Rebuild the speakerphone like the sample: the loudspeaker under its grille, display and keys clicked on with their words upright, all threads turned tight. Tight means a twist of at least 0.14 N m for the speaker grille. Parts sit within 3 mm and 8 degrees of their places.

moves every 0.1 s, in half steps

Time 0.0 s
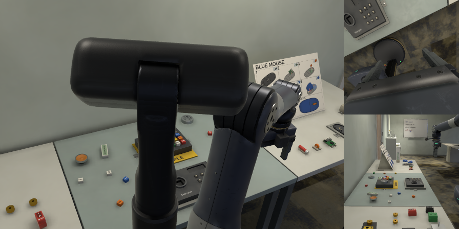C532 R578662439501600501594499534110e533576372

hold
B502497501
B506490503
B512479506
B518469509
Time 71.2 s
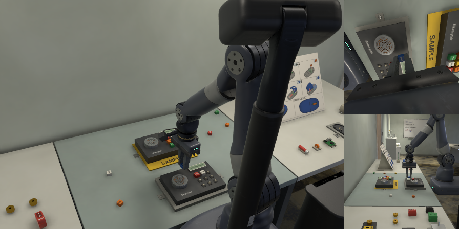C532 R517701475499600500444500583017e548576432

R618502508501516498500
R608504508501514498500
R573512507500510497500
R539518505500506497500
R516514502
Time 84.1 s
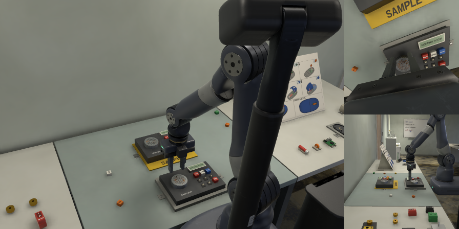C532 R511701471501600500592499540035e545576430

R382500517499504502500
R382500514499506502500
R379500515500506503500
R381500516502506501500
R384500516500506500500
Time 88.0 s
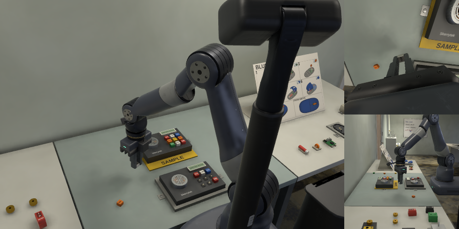C532 R478701474499600500558500582017e526585438

R631500478500438500500
R631500478500438500500
R631500478501438498500
R628500479500438497500
R628500479498438499500
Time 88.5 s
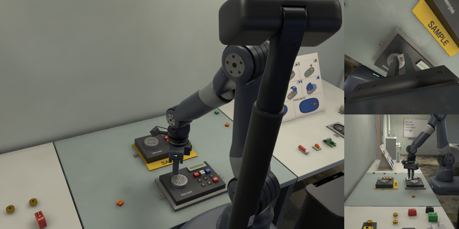C532 R513701468500600500503500600017e546576429

R628500479500438500500
R620500480501440498500
R608502483501446498500
R577512489498460499500
R542518495500474497500
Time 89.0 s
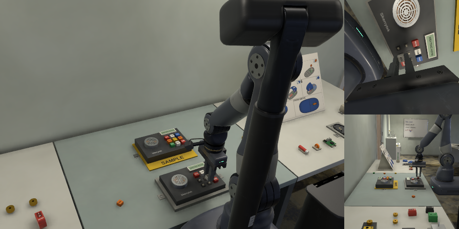C532 R539702463499600500459500591017e558573420

R516514500
R504506501500496500500
hold
hold
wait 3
R499500502
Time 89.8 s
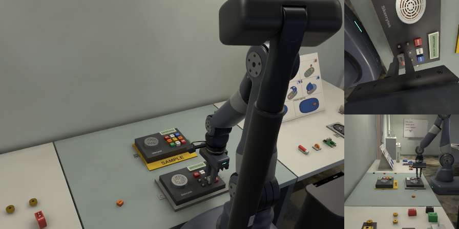C532 R541704463500600500454500589017e558574421

hold
R500500500
hold
hold
R500506500500502500500
R500512500
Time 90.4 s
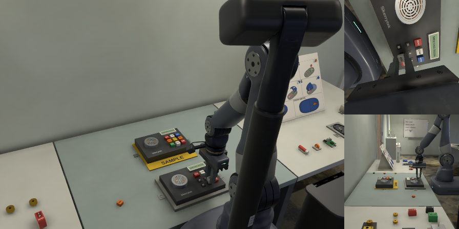C532 R541705463500600500455500589017e557574422

R500514500
R501514498
R502516501
R502516501
R500516500
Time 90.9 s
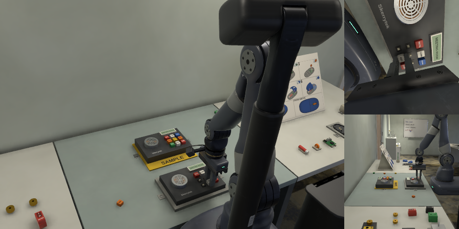C532 R541708463500600500455500589017e556574427

R502520501
R502522501
hold
hold
R502508501
R502498501
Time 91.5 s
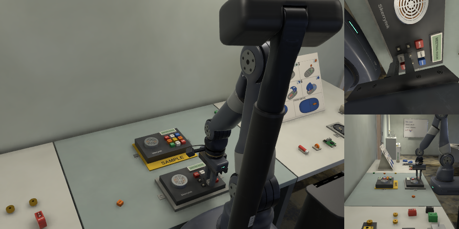C532 R541708463500600500455500589017e556574427

R502496501
hold
R500496500
hold
R500496500500500500510
R500496500500500500506
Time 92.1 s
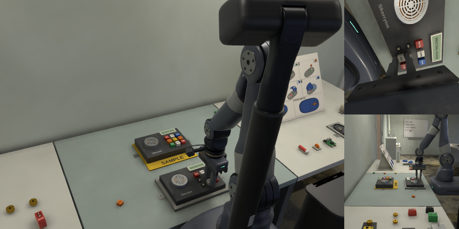C532 R541708463500600500455500589026e556574426

hold
hold
R503498500
R503484500
R502470507500500500511
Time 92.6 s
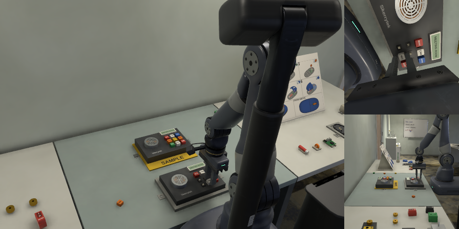C532 R541705463500600500455500589023e557574424

R510468539502492501500
R524476577500486500500
R533488607500482500500
R536496620500478500500
R538500626500478500500
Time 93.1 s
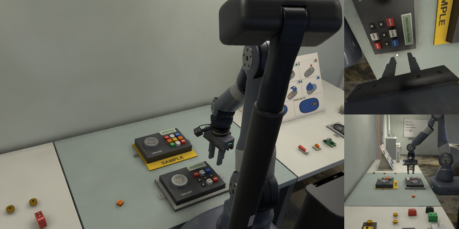C532 R549701487500600500442500581034e558576433

R540500628500478500500
R538500626500478500500
R537500625503478500500
R538500626503480500500
R538500624500480500500
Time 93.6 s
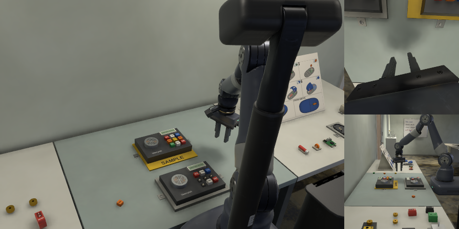C532 R560701522500600500427500568034e560585456

R538500626500478500500
R538500624503478500500
R538500626503478500500
R536504622500480500500
R535518614502480501500
